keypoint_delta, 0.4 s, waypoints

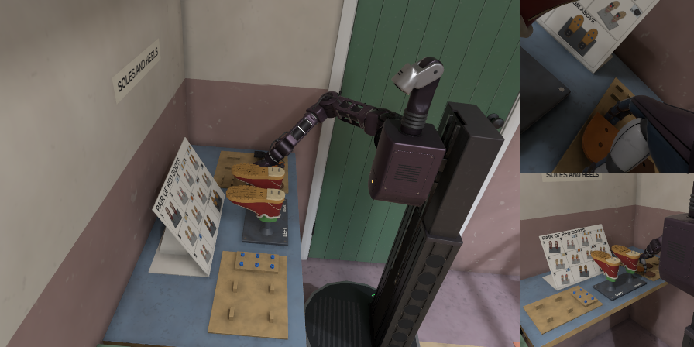R 43 892 1249, 0 100 0, -100 0 5, 68, tips 13 -1 105, 20 79 105, 5 80 105, -9 34 55, -18 33 50. Base. Camera 1676, 3 56 83, 100 -6 0

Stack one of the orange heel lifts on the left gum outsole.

R500500499490500503510500500t500505500i500494500m500495500r500500500l500500499 B500499500
